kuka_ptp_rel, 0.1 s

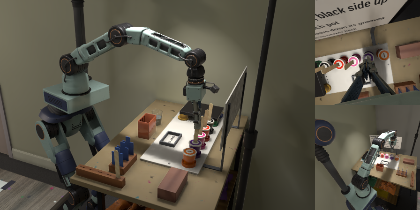R joints -6 54 2 49 0 71 -12, 712 94 163, 10 4 -99, 34 -94 0, 1. Torso joints 328. Base. Camera 1317 -922 775, -57 71 -41, 77 64 2

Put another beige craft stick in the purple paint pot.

PTP_REL {A1 0.00, A2 0.04, A3 0.00, A4 0.30, A5 0.00, A6 -0.36, A7 0.00}
GRIP(0.0)
